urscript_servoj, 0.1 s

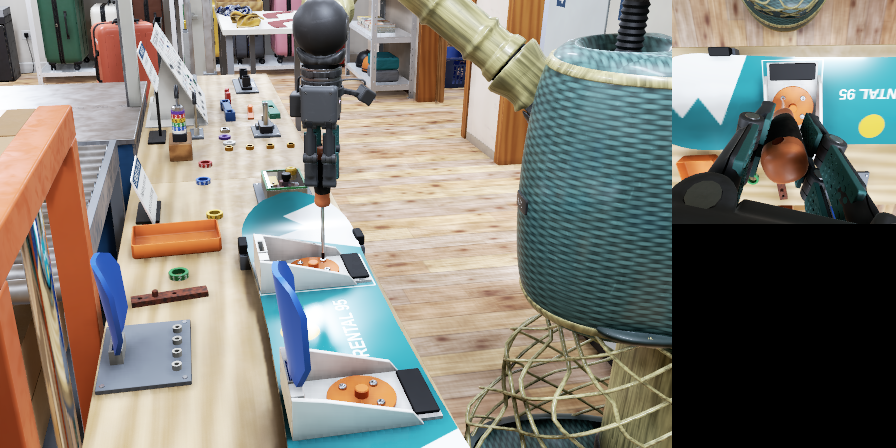R joints 129 20 72 112 124 76 89, 564 92 218, 0 0 -100, 13 99 0, 30. Torso joints 454. Base. Camera 570 1203 600, -2 -92 -39, -100 2 0
servoj([2.2544, 0.3509, 1.2598, 1.9510, 2.1645, 1.3231, 1.5546])
rq_move(187)
set_torso([0.454])
set_base([0.000, 0.000, 0.0000])

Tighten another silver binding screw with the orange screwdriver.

servoj([2.3263, 0.3207, 1.1706, 1.9523, 2.2248, 1.2555, 1.9678])
rq_move(206)
set_base([0.000, 0.000, -0.0002])
